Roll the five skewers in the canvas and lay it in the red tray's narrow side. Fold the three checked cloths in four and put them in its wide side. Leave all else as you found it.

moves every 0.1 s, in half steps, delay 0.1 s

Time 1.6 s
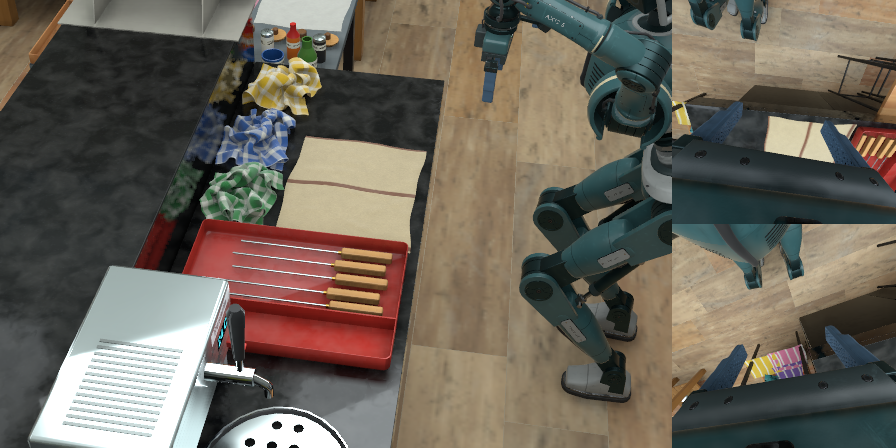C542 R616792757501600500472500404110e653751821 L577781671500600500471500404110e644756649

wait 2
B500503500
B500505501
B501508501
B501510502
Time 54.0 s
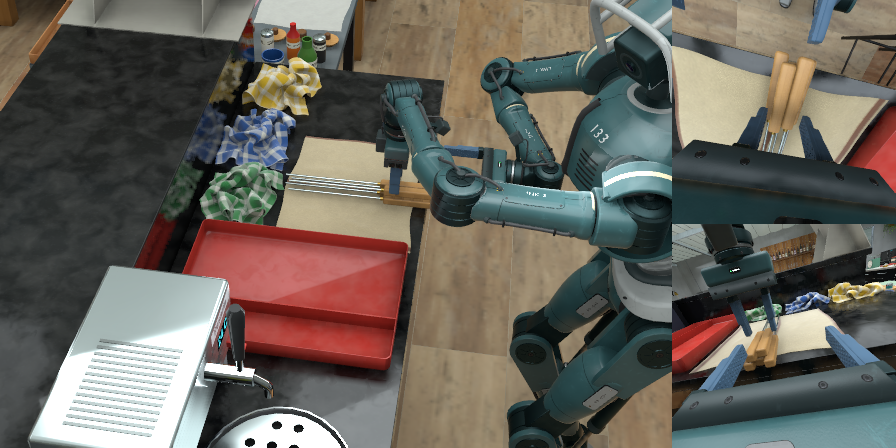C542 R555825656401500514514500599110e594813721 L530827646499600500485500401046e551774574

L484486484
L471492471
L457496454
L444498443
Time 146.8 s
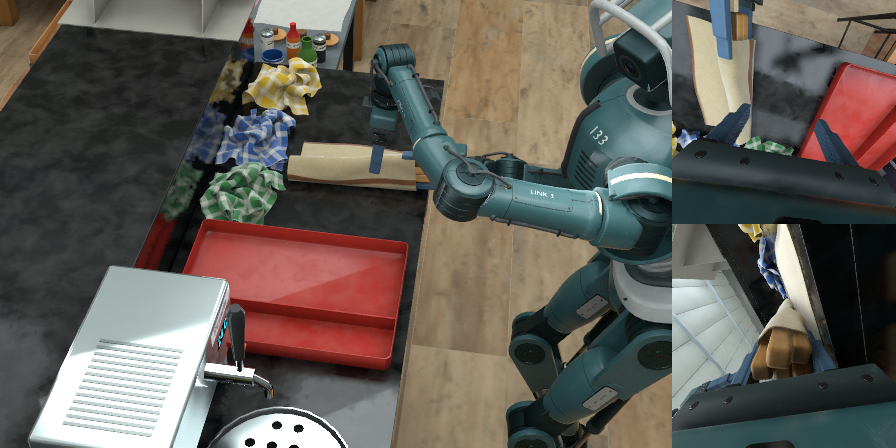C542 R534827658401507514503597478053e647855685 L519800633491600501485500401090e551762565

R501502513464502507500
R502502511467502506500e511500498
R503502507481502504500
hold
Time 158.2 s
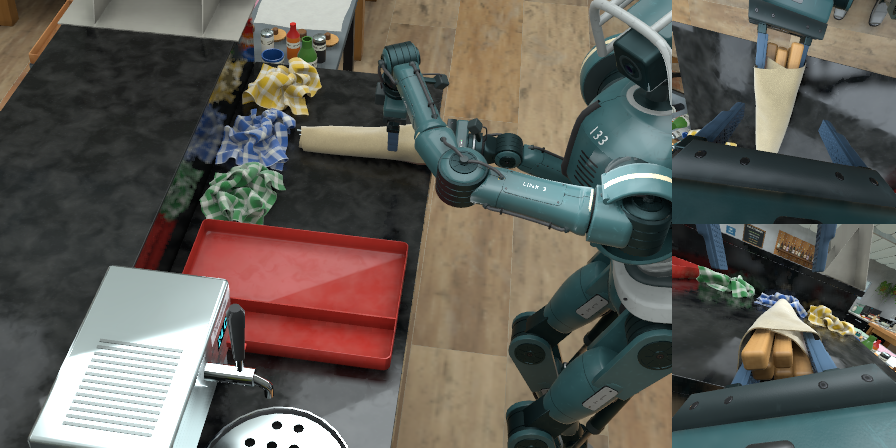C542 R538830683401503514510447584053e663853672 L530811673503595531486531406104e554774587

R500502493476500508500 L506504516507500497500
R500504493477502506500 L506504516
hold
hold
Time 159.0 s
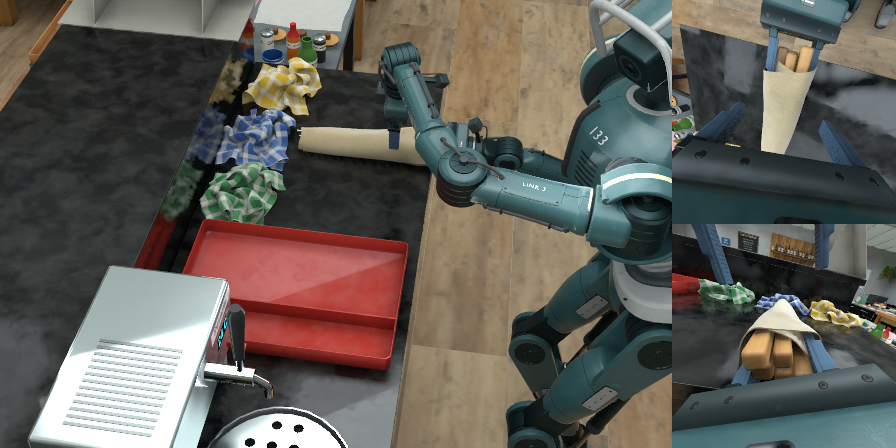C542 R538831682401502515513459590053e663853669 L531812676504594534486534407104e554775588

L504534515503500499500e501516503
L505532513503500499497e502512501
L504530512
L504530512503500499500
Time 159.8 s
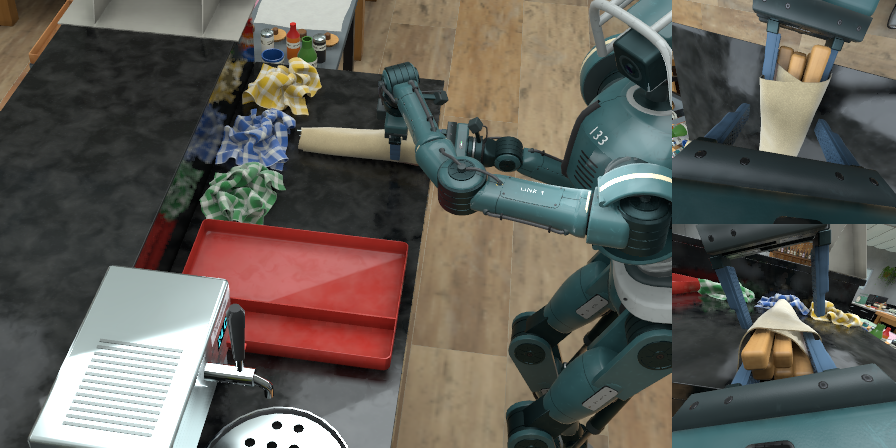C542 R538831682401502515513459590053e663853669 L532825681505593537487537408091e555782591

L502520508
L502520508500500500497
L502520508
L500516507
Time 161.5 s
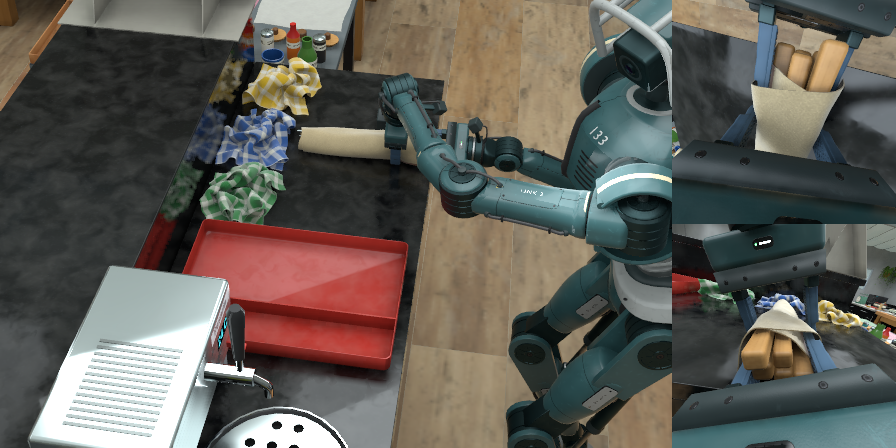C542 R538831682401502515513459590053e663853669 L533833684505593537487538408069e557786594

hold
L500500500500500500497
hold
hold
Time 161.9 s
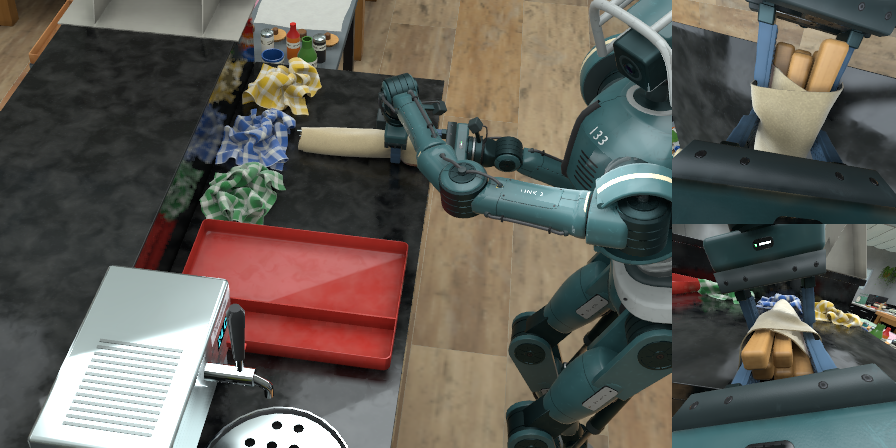C542 R538831682401502515513459590053e663853669 L533833684505593537487538408061e557786594

L500500500500500500495
hold
L502498501500500500495
hold
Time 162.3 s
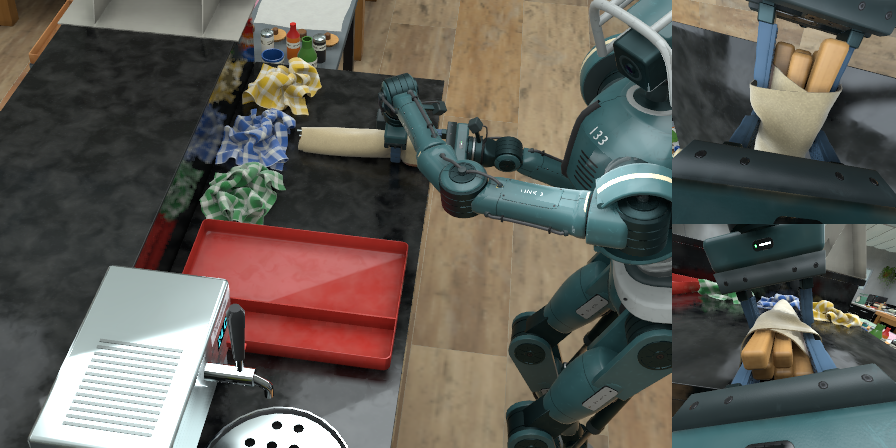C542 R538830682401502515513459590053e663853668 L533833684505593537487537408057e557786594

L500498500502500501495
hold
L500500500500500500504
hold
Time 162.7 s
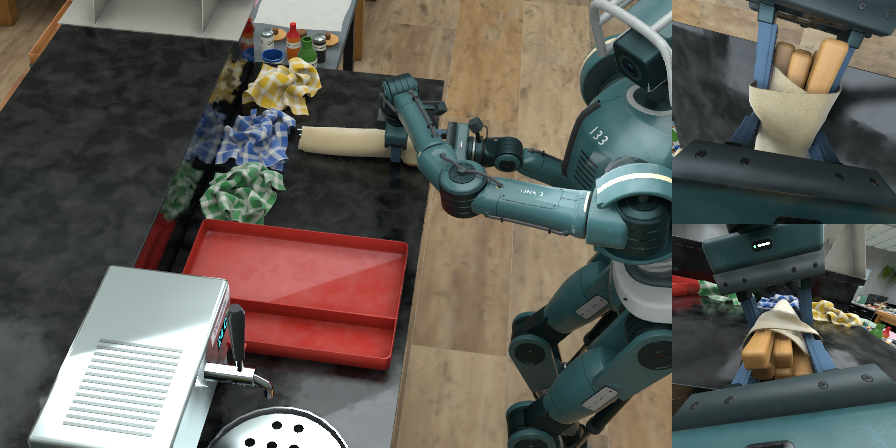C542 R538830682401502515513460591051e663853668 L533833684505593537487537408054e557786594

R500500500501498498492 L502498501500502500495
hold
L500500500500500500495
R500500500500500500492
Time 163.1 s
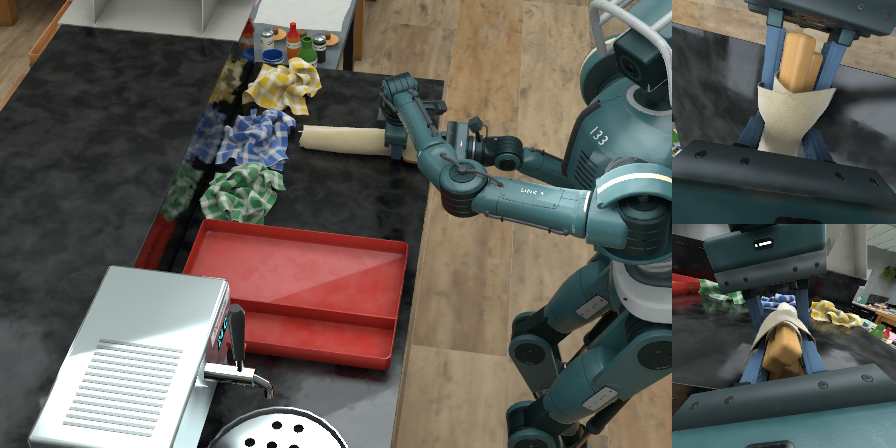C542 R538830682401502515512459590038e663853669 L533833684505593537486537408042e557786594

L500500500500500500495
R500502500500500500492
L498502499500500500495
hold
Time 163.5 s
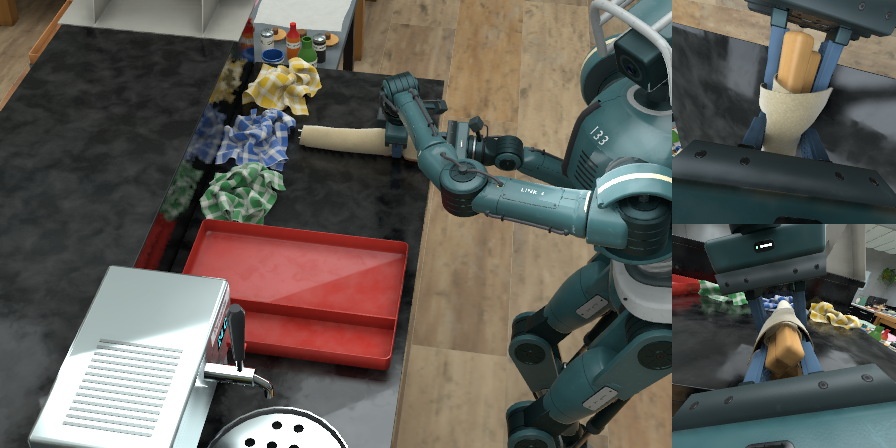C542 R538830682401501515513458590032e663853669 L533833684505593537487537408038e557786594

hold
R498506499498498499492
L498504499500500500495
R500508500498500496517
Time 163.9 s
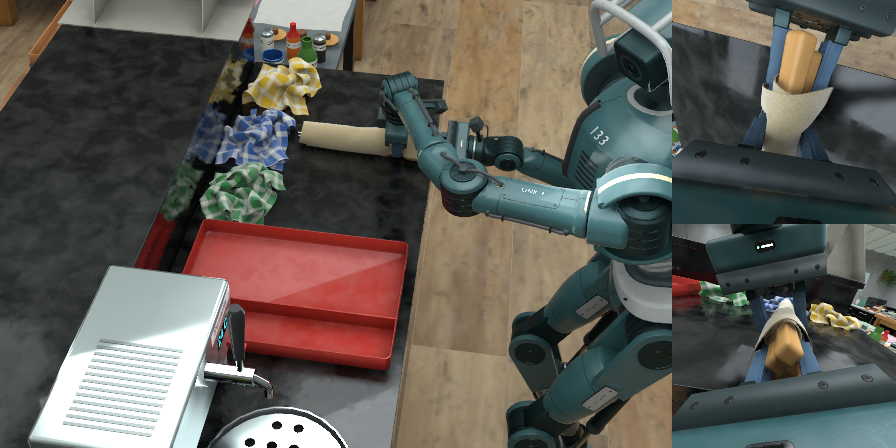C542 R538829682401500515513458590030e663853669 L533832684505593537487537408038e557786594

L500506500500500500504
hold
L500504500500500500504
hold
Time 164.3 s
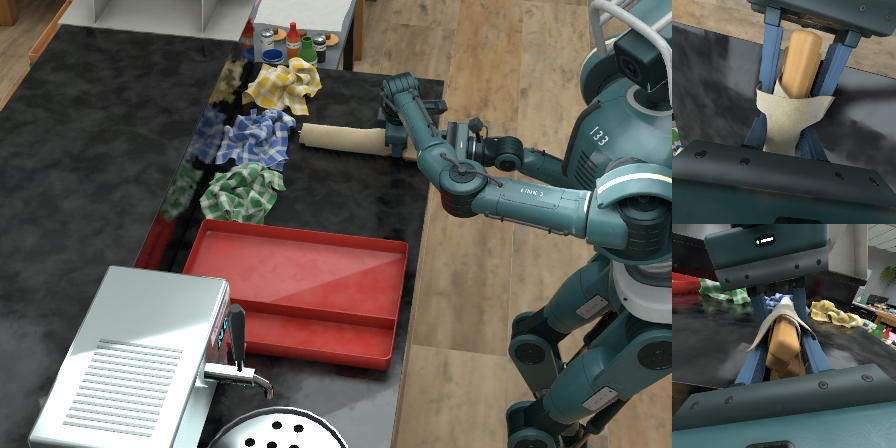C542 R538830682401503515512459590047e663853669 L533833684505593537487538408036e557786594

R502500501
R506500499
R513498499
R518498498
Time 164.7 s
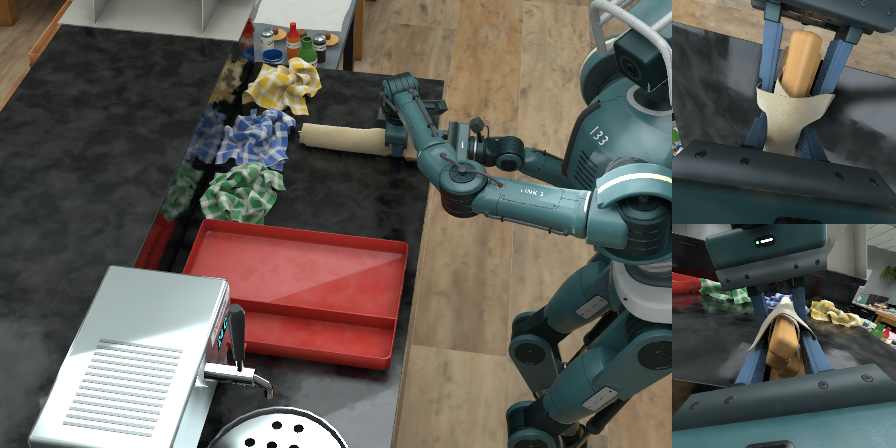C542 R539830682401503514512459590047e664853669 L533833684505593537487538408036e557786594

R521500497
R524500497
R525500495
R522500496e527490504
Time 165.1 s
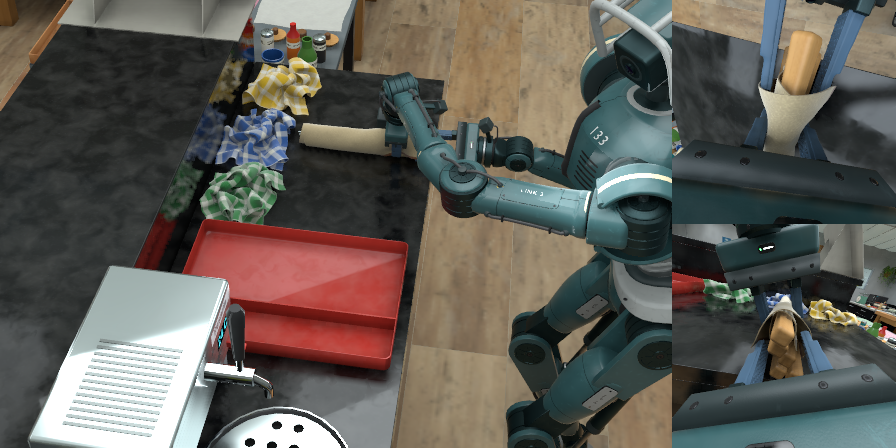C542 R544830681401503515512459590047e669851668 L533832684505593537487538408036e557786594

R524500497e527490506
R525500495 L500506500
R527498496
R527498496e530486501
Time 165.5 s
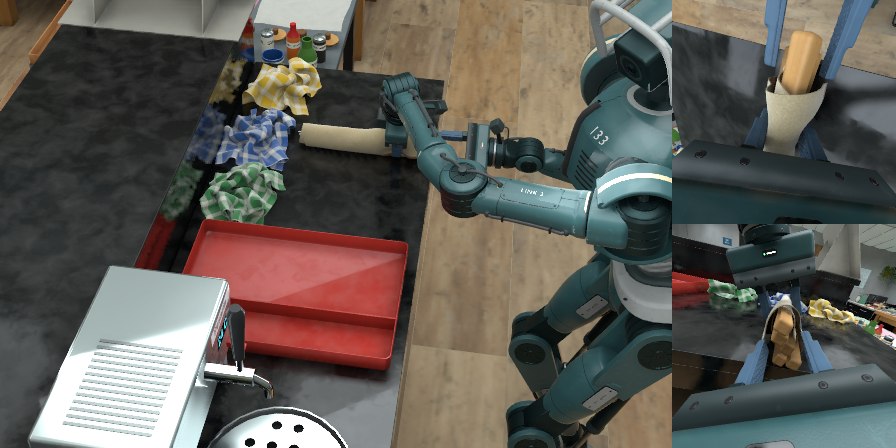C542 R550830680401503515512459590047e675849668 L533833684505593537487538408036e557786593

R527498496e531486504
R524500497e529486500
R517500497e522488500
R511500498e513492499
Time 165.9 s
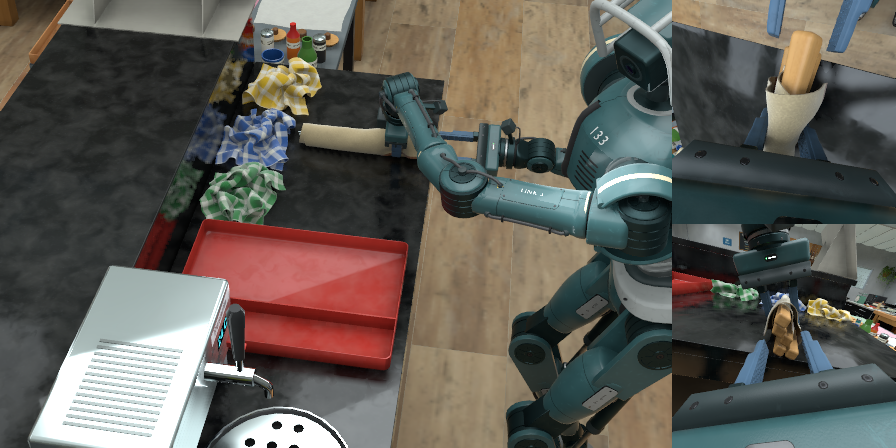C542 R555830680401503515512459590047e682846668 L533833684505593537487538408036e557786593

hold
hold
hold
L498498499
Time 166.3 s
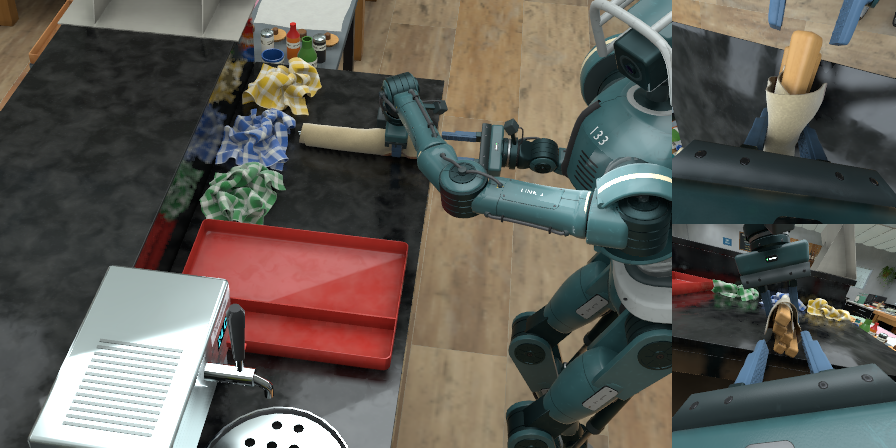C542 R556829679401503515512459590047e684845668 L533833684505593537487538408036e557786593

L496492495
L496484495
R501500498 L496476495
L497474493500500500504
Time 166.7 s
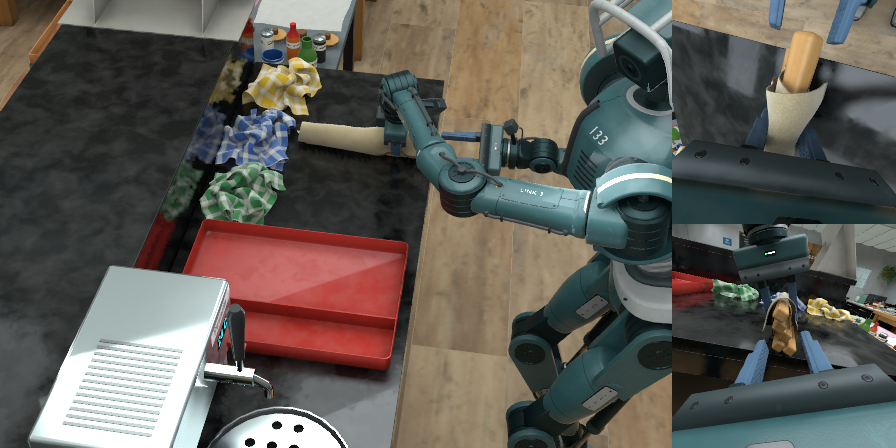C542 R556830680401503515512459590047e683845668 L532830683505593537487537408034e556785593

L496474492
L495472489500500500504
L495470487500500500504
L496470488500500500504e495480487
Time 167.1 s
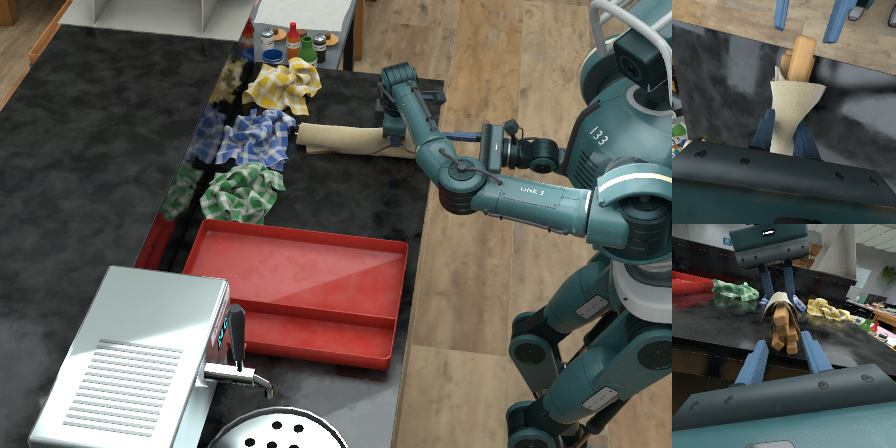C542 R556829679401503515512459590047e684844668 L531825681505593537487537408024e556782592

L496468488500500500504e495476487
L496464485500500500504
L496462485
L498474492
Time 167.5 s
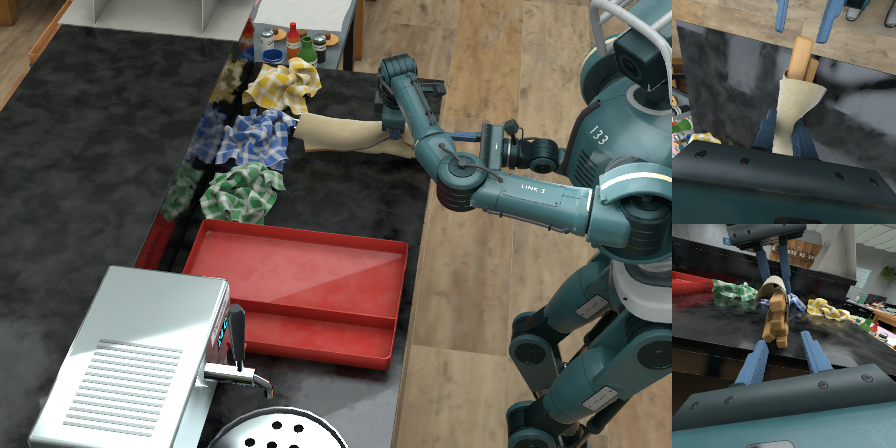C542 R556830679401503515512459590047e684844668 L530817678504593537487537408021e554778589

L499490497
hold
hold
hold
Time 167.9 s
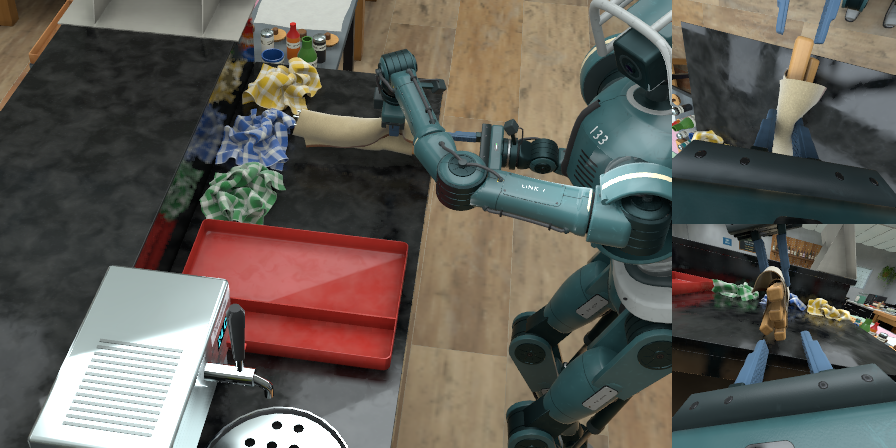C542 R556830679401503515512459590047e684844668 L530815677504593537487537408021e554777588

hold
hold
hold
hold
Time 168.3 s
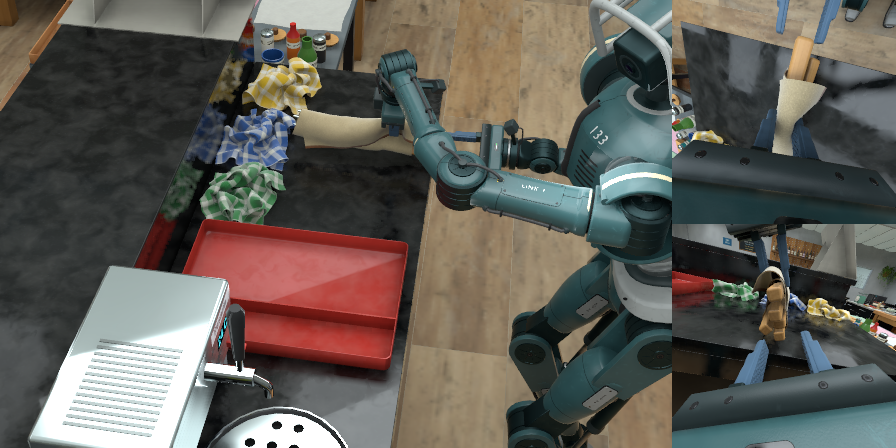C542 R556830679401503515512459590047e684844668 L530815677504593537487537408021e554777588

L499486487
L498472474
L497468469
L497470469
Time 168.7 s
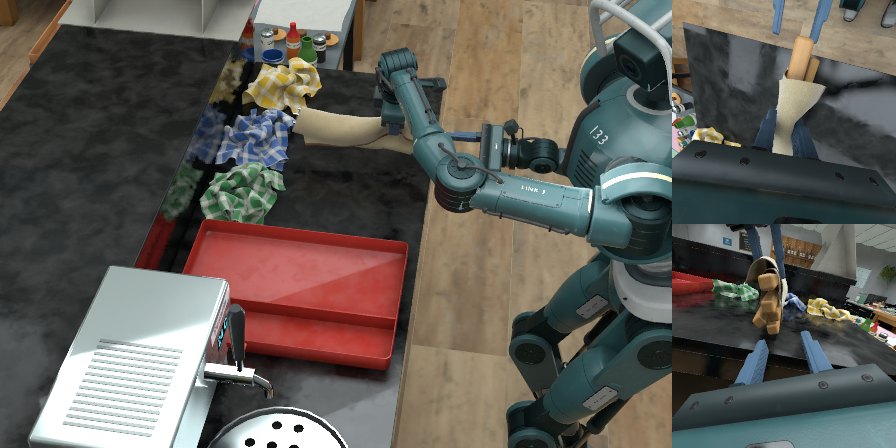C542 R556830679401503515512459590047e684844668 L530812674504593537487537408021e553776585

L498474467
L498476464
L494482462
L494486462
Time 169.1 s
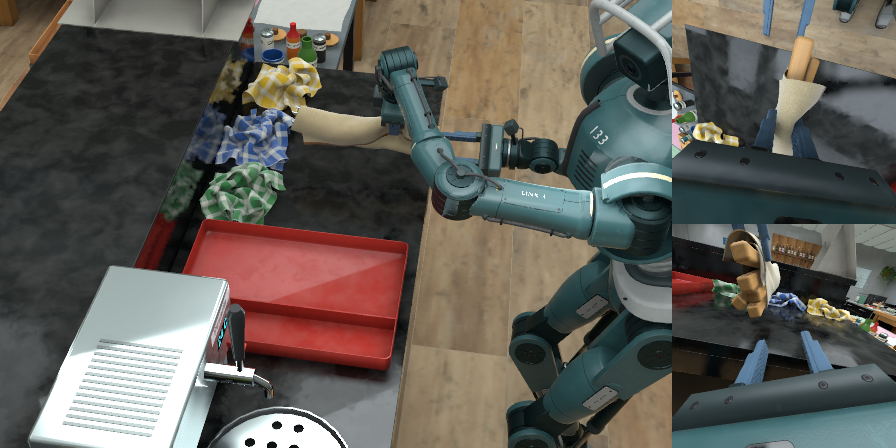C542 R556830679401503515512459590047e684844668 L529806666504593537487537408021e552774579

L494492459
L495496458
L493496457
L493496454e496500459
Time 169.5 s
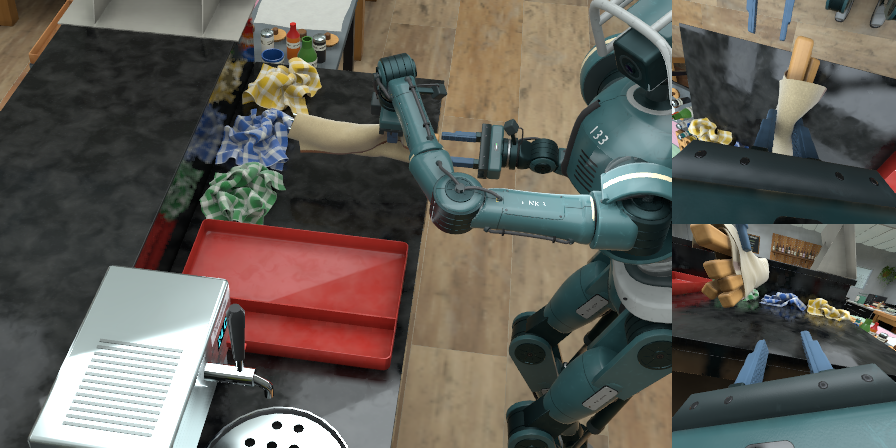C542 R556830679401503515512459590047e684844668 L528805657504593537486537408021e550774570

L492496451e498498453
L492496451501500498500e499500456
L492496448
L491498446
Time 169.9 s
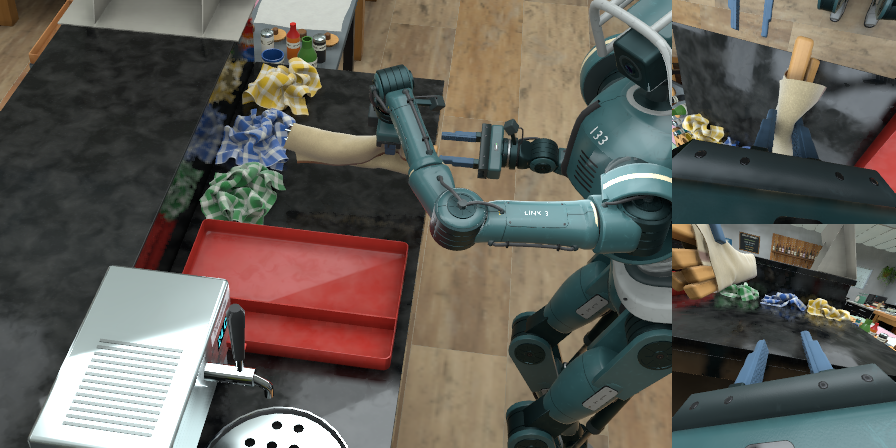C542 R556829679401503515512459590047e684844668 L526804646504593538487538408021e550775560

L492498444
L491498443
L490498440
L491498446
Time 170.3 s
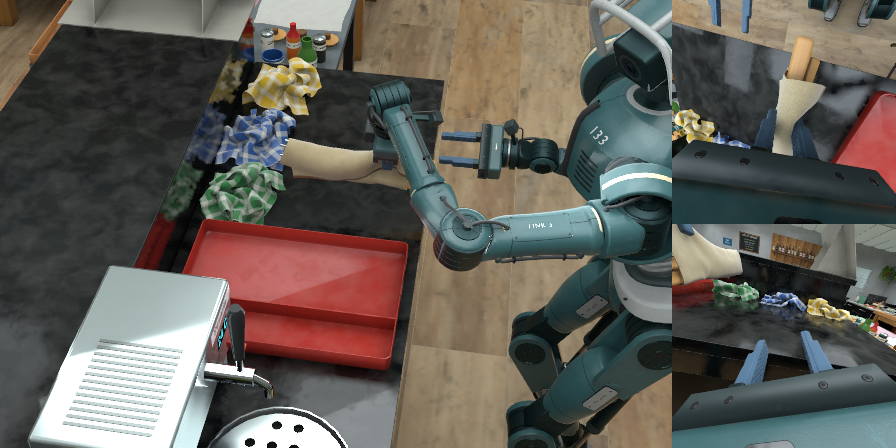C542 R556830679401503515512459590047e684844668 L524804634504593538487538408021e551776550

L495498465
hold
hold
hold
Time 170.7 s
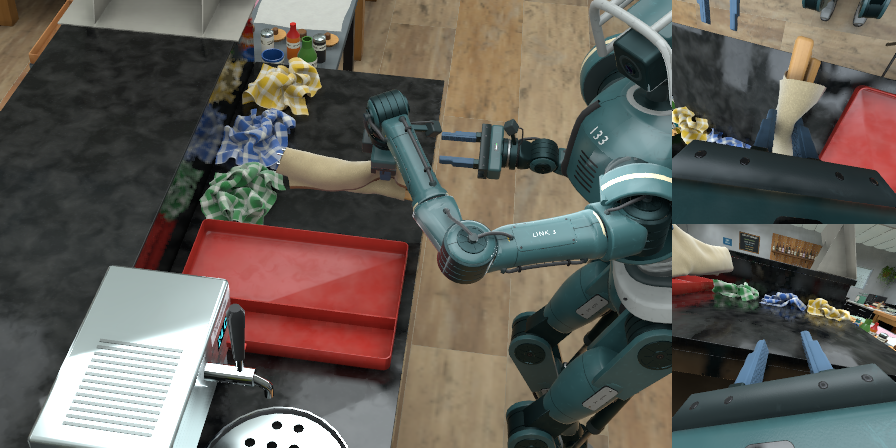C542 R556830679401503515512459590047e684844668 L523804628505593538487538408021e552777543

hold
hold
hold
hold
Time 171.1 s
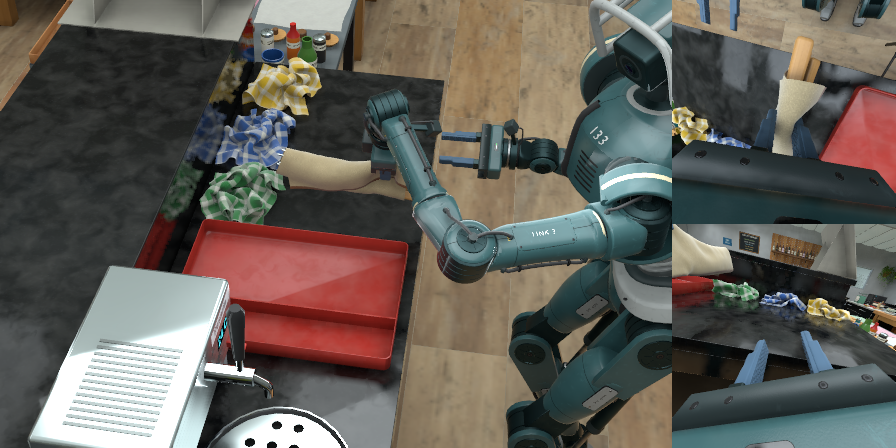C542 R556830679401503515512459590047e684844668 L523804628505593537487538408021e552777544

L494498469
L487498441
L485498427e515500445
L483498428e517496451
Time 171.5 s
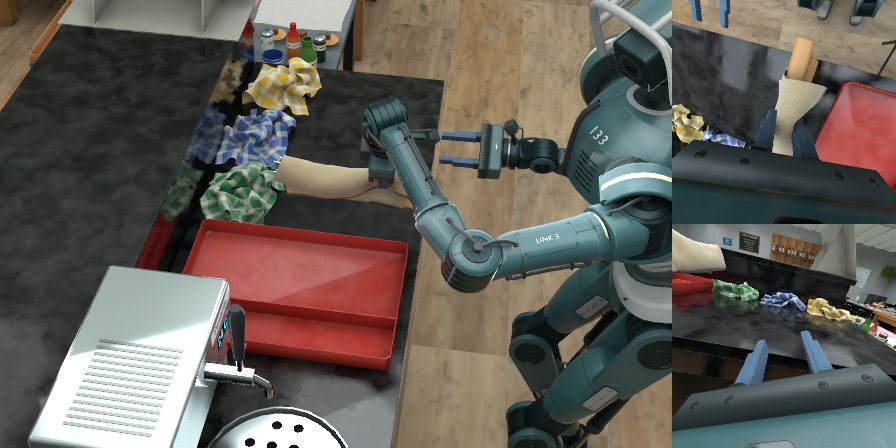C542 R556830679401503515512459590047e684844668 L522804619504593538487538408021e554778539

L482496430
L480498430
L479498428
L477498427
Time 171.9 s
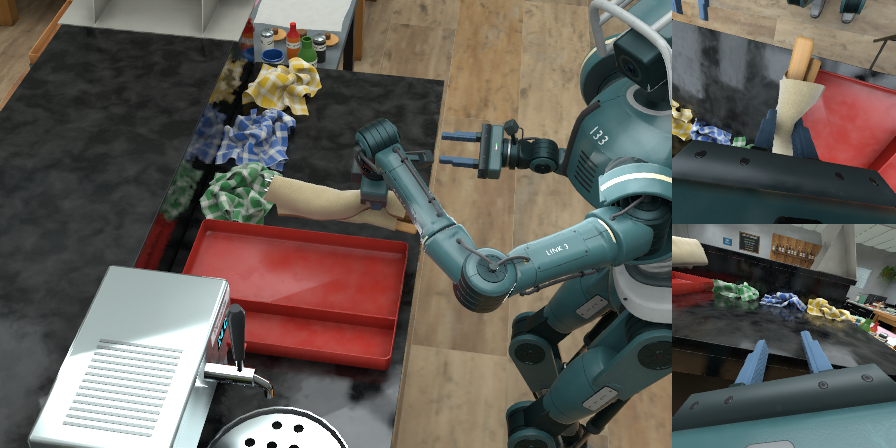C542 R556830679401503515512459590047e684844668 L518804603504593538487538408021e558778528

L474498424
L468498423
L460500420
L455500416e510492482
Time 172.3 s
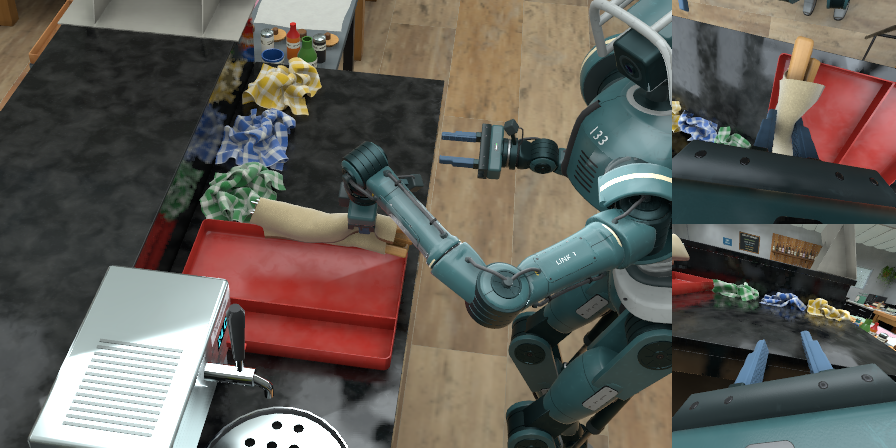C542 R556830679401503515512459590047e684844668 L512804586505593538486538408021e562779521

L454500415e507488486
L454500418
L456500422
L459500429
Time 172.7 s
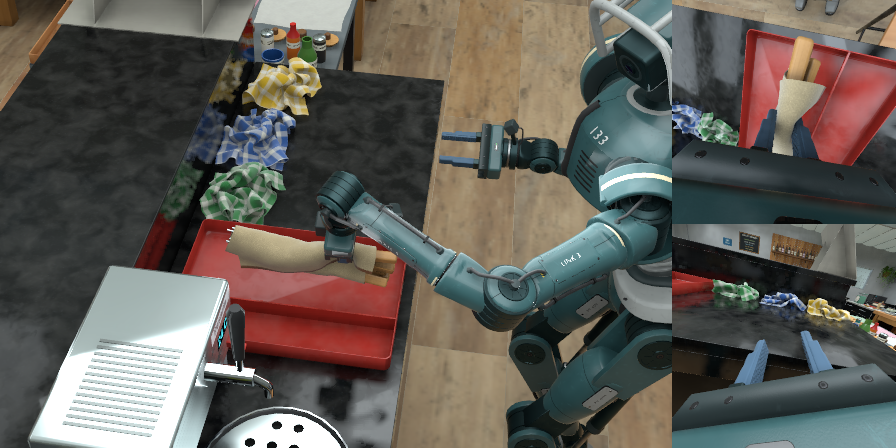C542 R556830679401503515512459590047e684844668 L502805568505592538487538409021e564777518

L467500439
L474502449
L483508457
L489514463
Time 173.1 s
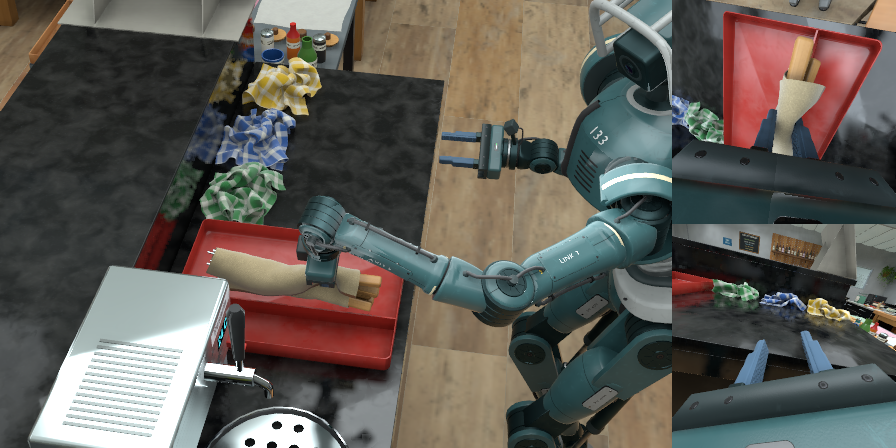C542 R556830679401503515512459590047e684844668 L496806554505592538486538409021e563776519

L493520471
L496524481
L497526491
L499524497
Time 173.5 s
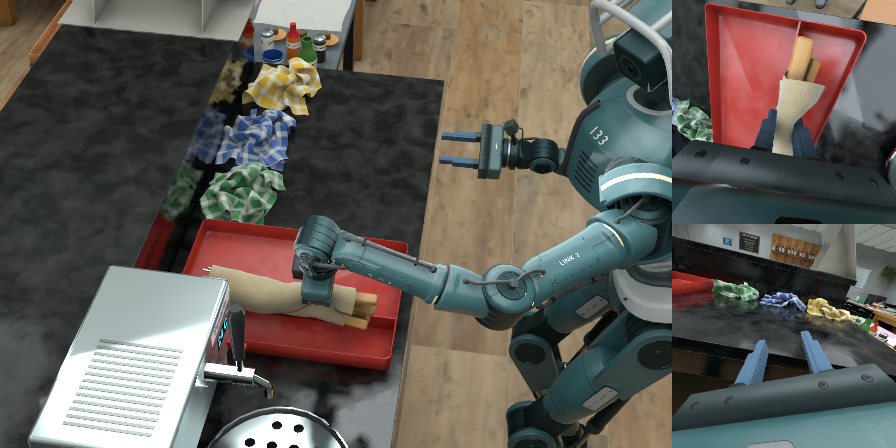C542 R556830679401503515512459590047e684844668 L494811549505593538487538408021e564778519

L500524500
L500526500
L500526500
L501526498
